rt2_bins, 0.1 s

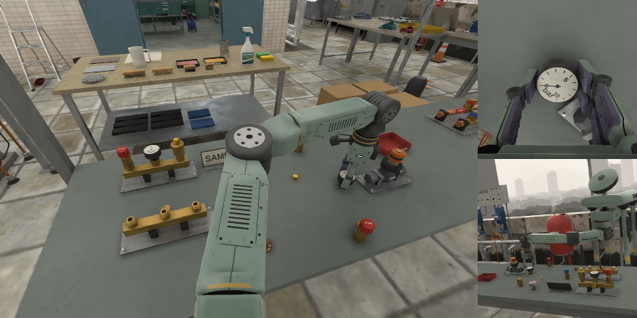R 687 -417 42, 0 0 -100, 85 -52 0, 50. Base. Head -7 40. Camera 240 -11 538, 76 -10 -65, -13 -99 0

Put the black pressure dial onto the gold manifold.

0 128 128 137 128 128 128 161 128 128 128 128 128
